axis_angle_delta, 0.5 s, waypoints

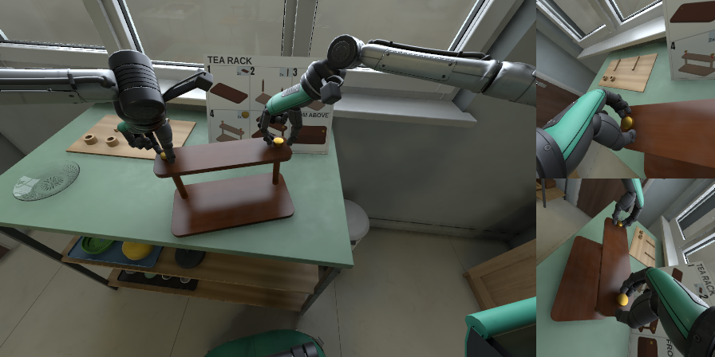R 535 -135 176, 1 -1 -100, 41 91 -1, 32, tips 15 23 125, 24 70 125, 6 70 125, -10 40 66, -21 39 60. L 530 131 175, 1 -1 -100, -86 -51 -1, 31, tips 15 -24 124, 24 -71 125, 7 -70 125, -10 -40 66, -21 -40 60. Base. Head -11 41. Camera 135 -17 494, 65 -15 -75, -20 -98 2

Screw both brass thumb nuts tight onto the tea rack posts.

right position: 0.0 0.2 -0.2; rotation: 0.00 0.01 1.00 59.0; gripper: 3.2; thumb: -0.1 0.0 0.0; index: 0.0 0.1 0.0; middle: 0.0 0.0 0.0; ring: 0.0 0.0 -0.2; little: 0.0 0.0 0.0
left position: 0.0 -0.1 -0.1; rotation: 0.00 0.01 1.00 59.3; gripper: 3.0; thumb: 0.0 0.0 0.0; index: 0.0 0.0 0.0; middle: 0.0 0.1 0.0; ring: 0.0 0.0 0.0; little: -0.1 0.0 -0.1
base: 0.0 -0.1 0.0
head: 0.2 0.1
